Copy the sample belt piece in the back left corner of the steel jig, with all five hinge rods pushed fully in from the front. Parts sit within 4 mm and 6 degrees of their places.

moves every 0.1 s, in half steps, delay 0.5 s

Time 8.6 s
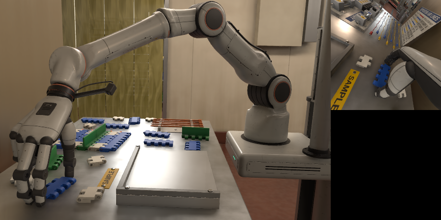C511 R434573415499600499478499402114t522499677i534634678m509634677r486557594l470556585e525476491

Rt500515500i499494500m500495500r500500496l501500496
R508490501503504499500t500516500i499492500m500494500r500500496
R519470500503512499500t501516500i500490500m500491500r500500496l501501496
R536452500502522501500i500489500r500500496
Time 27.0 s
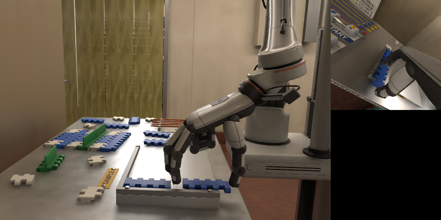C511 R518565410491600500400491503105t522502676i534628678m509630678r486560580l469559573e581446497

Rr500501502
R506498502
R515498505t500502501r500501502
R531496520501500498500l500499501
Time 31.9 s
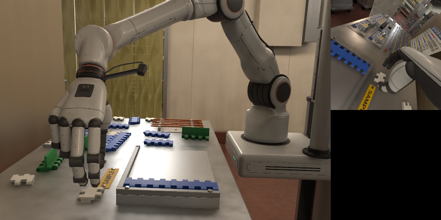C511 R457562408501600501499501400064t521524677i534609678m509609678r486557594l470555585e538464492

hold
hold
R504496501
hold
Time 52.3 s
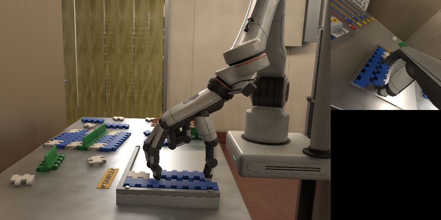C511 R507567422500600499400500505095t521508676i534625678m509625678r486561580l469559572e579445503

hold
Rm500502500
R501498503499500502500
R503494503500500511500
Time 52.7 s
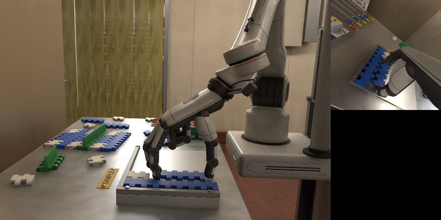C511 R507567422500600499400500505100t521506676i534627678m509626677r486561580l469559572e579445503

R504488501502500518500m500499500r500499502l500499502
R501486496501500520500m500498500r500499505l501497508
R496490492500500517500t500501500r500498505l500498505
R481496495500500511500r500498509l501497505
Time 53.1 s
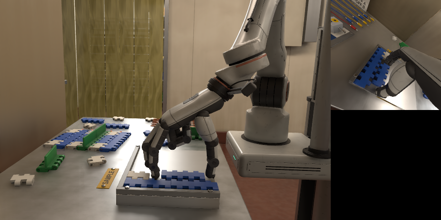C511 R507567422500600499400500505106t521503676i534629678m509631677r486561580l469559572e579445503

R466498500l501498504
R469498504t501503501r500499506
R480500503
R493500502l500501502
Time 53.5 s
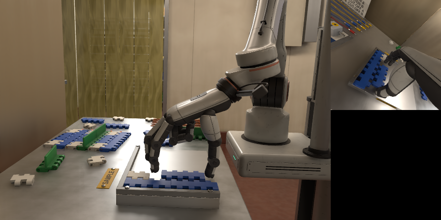C511 R506564421488599500401488505105t521503676i534629678m509630677r486560583l469557577e580445503

R499498502
R511498506
R524498511
R541496528499500496500r500500501
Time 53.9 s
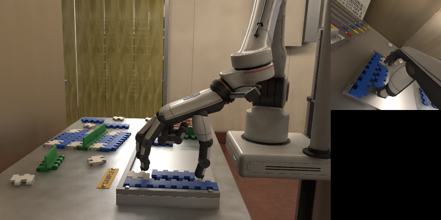C511 R500564421485599500401485504105t521503677i534629678m509629677r486558591l470555582e579445501

R554496545499498491500l501500501
R561498554500500489500
R560504551500500487500r500500501
R543510528500500483500
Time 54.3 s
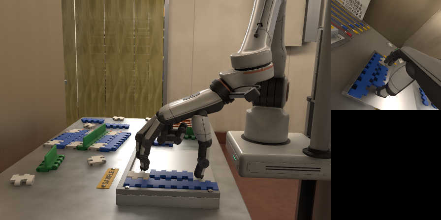C511 R502564422485599500401485505104t521503677i534629678m509629677r486558592l469555583e579445501

R521512506500500477500
R504508489500500481500
R495500479502500490500
R493496478
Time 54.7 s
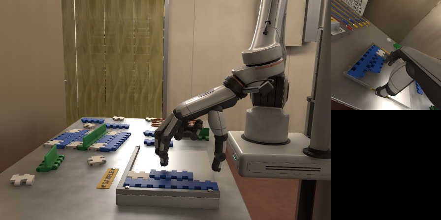C511 R514564431490600499401490504104t521504677i534629678m509629677r486558593l470555584e584443512

R492496480499500496500
R495498485
R496498492i499500500
R499498502
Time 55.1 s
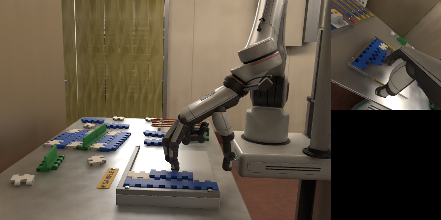C511 R518566431503600499400503504104t521504677i534629678m509629677r486558594l470555584e585443515

R500498511i501502500
R500498511i502502500
hold
hold
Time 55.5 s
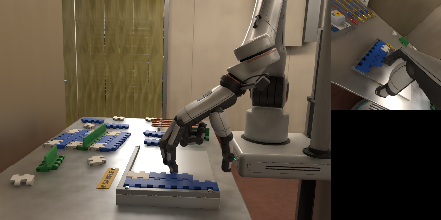C511 R517566427505600499400505505104t521504677i533628678m509629677r486558594l470555584e583443510

hold
hold
Ri499500500
R501500504
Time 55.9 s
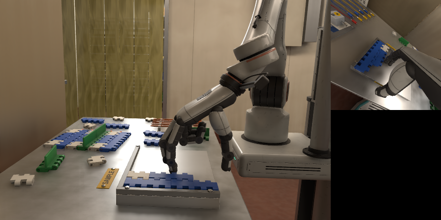C511 R517565428505600499400505504105t521504677i534629678m509629677r486558594l470555584e584443511

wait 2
R499498502
hold
R497496501t500501500i500497500m500497501
R480482501t500506500i500491500m500491501
R459466502t500510499i500488500m500488500
R423462502t500510500i500488500m500488500
R393470502499500502500t500510500i500495500m500495500
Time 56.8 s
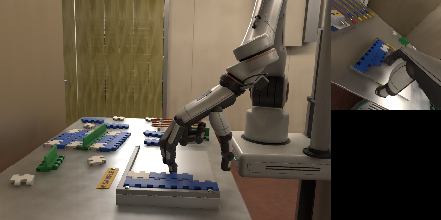C511 R517566429505600499400505504105t521504677i533630678m509629677r486558594l470555584e584443512

R379480501t500504500i500496500m500496500
R377484500501500504500t500503500
R374488501t500499500i501500500m500499500
R373494503t500504500i500498500m500497500r500500499l500500499
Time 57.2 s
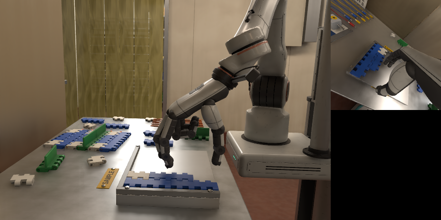C511 R511561429505600499400505504087t521511677i533619678m509619678r486557594l470555584e583443512

R373498503498500506500t500502500i500499500m500499500r500499500l500500501
R376500502t500503500i500498500m500498500l501500500
R374502501500502506500i501500500m500501500r500500501l500500501
R375504499i501500500
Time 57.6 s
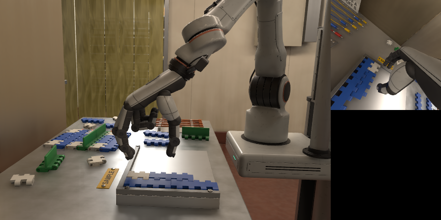C511 R484557429505600500400505504075t521517677i533614678m509614678r486558594l470555584e575445505

R375508499i500501500
R378512503497500508500i499500500
R380518501
R391524501
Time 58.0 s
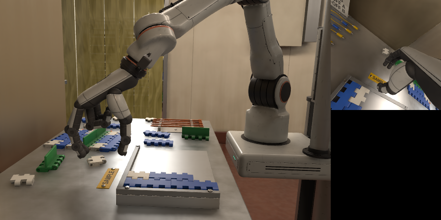C511 R455557429505600500400505504071t521520677i534613678m509612678r486557594l470555585e560451497

R419530500498502506500
R453528500
R481514500t500499500
hold
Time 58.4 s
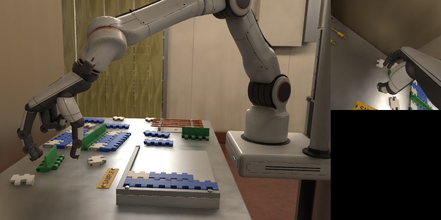C511 R428559429503600500400503504072t521520677i534613678m509613678r486557594l469555585e543462489

R502498501501500504500
hold
hold
hold
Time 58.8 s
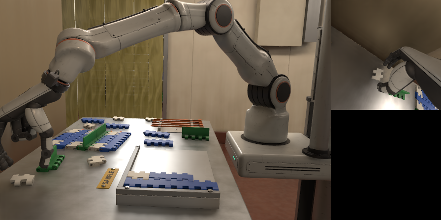C511 R412565429502600499400502505071t521520677i533613678m509613678r486557594l469555585e530475486

hold
R504496499
hold
R504496501
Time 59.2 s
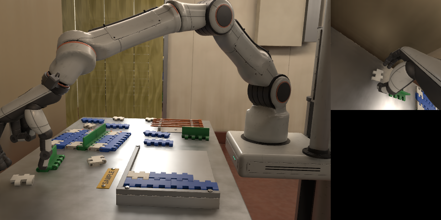C511 R412566429500600500400500505072t521520677i533613678m509613678r486557594l469555585e530475485

hold
hold
hold
R500514506
R497530509
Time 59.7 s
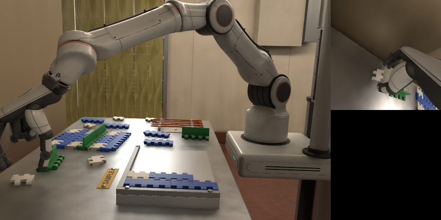C511 R412565428500600499400500505072t521520677i533613678m509613678r486557594l469555585e530475485

R497536508
R501526503
R504512501
hold
hold
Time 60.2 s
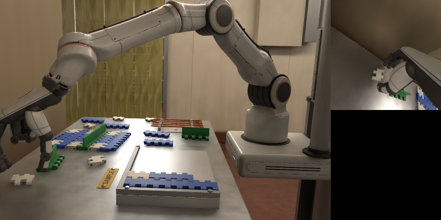C511 R412568429500600500400500505072t521520677i533613678m509613678r486557594l469555585e530475485

Rt500506500i500495500m500495500
Rt500511500i500489500m500489500
Rt500512500i500488500m500488500
Rt500511500i500488500m500488500
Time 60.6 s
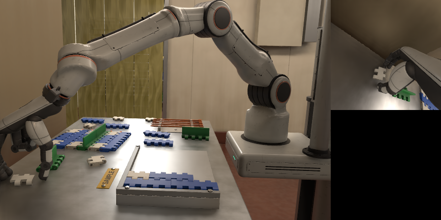C511 R411572429500600499400500505072t521520677i533613678m509613678r486557594l469555585e529476485

R501502503t500511500i500488500m500488500
Rt500511500i500494500m500495500
Rt500498500i500501500m500495500
Rt501505499i500496499m500500499r500500499l501500499
Rt501510497i499492498m500497498r500500496l501501497
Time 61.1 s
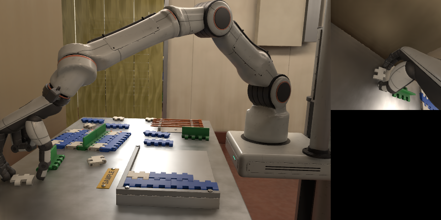C511 R411572429500600499400500505055t521527677i533604678m509603678r486557594l469555585e529476485

R504502501t502516496i499490498m500495498l501501496
R512490502t502516497i499490498r500500496l501501496
R525472501i499489498r500500496l501501496
R549454499500502500500i498487497r499500496
R582448498500506500500r499500496l500500497
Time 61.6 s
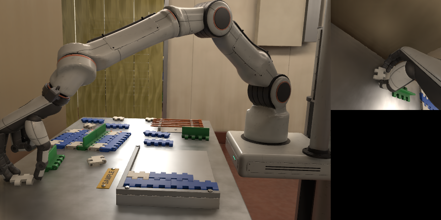C511 R411572429500600499400500505043t521532677i534599678m509593678r486557594l470555585e529477485

R608454496500508500500m500499500r500501496l500500497
R618464496503508499500
R622472497503508497500r500501496l500501497
R623478496501508496500
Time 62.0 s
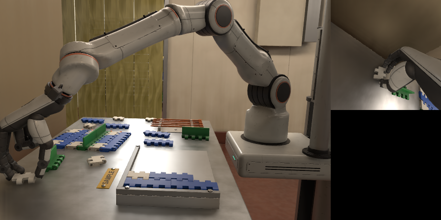C511 R413570429500600499400500505037t521535676i535599679m509588676r486557589l470557580e531474486

R620480497501508496500t503513497r499501497l500501497
R623484496501508496500
R625488496501508496500r499502499l500501498
R625490496501508496500
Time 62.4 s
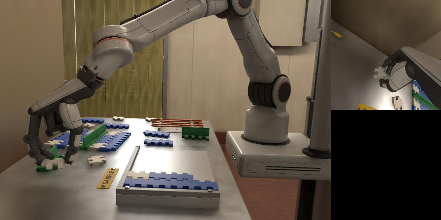C511 R434561428499600499401499510037t520535676i534599679m509587676r486558584l470557576e546460489

R625492496501508496500r500502499
R625496496501508496500
R623500496501508496500
R623504496501508496500
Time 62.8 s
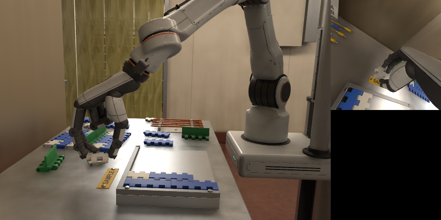C511 R461557427498600499401499516037t521535676i534599679m509587676r486558580l469558573e562451495

R618508496502508494500
R616514497502508494500
R594520498501506496500
R564524500
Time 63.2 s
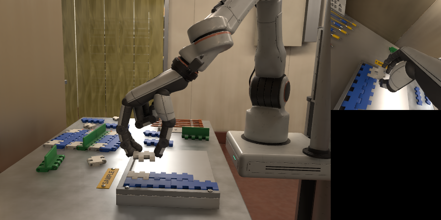C511 R488555426498600499403498522037t521535676i534599679m509587676r486560580l469559572e575446501

R534522500
hold
R502502501499502496500
R499498502
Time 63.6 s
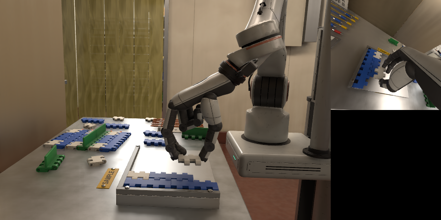C511 R514557425498600499404499528037t521535676i534599679m509587676r486561579l469559572e582444505

hold
hold
hold
R499500502
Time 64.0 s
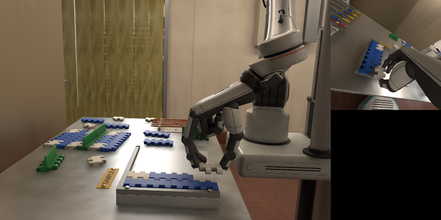C511 R523561424499600500404499529037t521535676i534599679m509587676r486561579l469559572e583444505

hold
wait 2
R502510501502502501500
R503522499
R501524498500502500500
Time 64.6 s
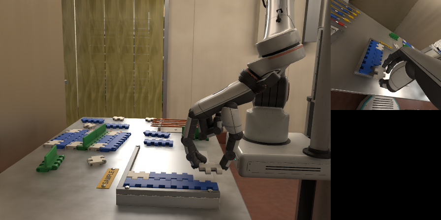C511 R523561424500600499405500530037t521535676i534599679m509587676r486561579l469559572e583444505

R499518502
R501510503
hold
Rt504513497
hold
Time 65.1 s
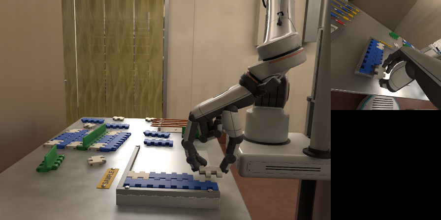C511 R523564424500600500405500531037t521535676i534599679m509587676r486561579l469559572e582445502

Rt503510498i498490498
Rt500503500i499497500
Rt499500500i500501500m500501500
Rt499499500i500501500m500502500
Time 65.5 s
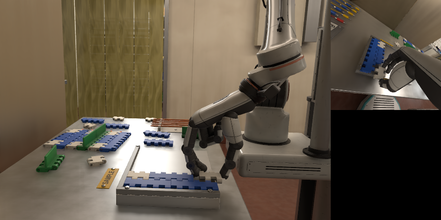C511 R523567424500600500405500532037t521535676i534599679m509587676r486561579l469559572e582445501

Rt499499500i500502500m500503500
Rt500498500i500503500m500503500
Rt500495500i500506500m500508501r500499502l500499502
Rt500494500i500508500m500513502r500496504
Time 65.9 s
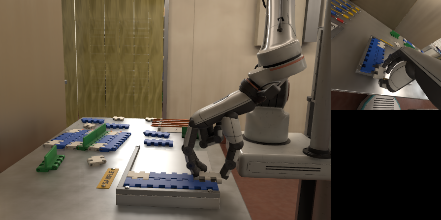C511 R523567424500600500405500532037t522535676i534599679m509587676r486561579l469559572e582445501

Rt500497500m500512502r500498508l500499506
Rt501500500i500505499r500499506l502496506
R499498502501500503500r500500504l502498508
R504492501505500515500i500501499m500501500r500500503
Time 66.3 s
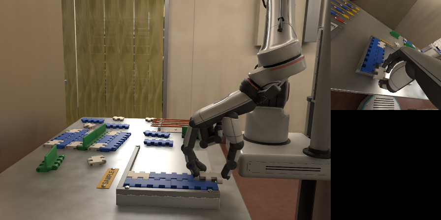C511 R524567424500600500405500532042t521532677i534601679m509589676r486561579l469559572e582445501

R507486498509498527500t500501500i500497500m500501500r500500503l500501504
R508488495508492526500i500496501r500500503l500500503
R505494493504488518500i500496501r500500503
R501496496504484512500r500500503
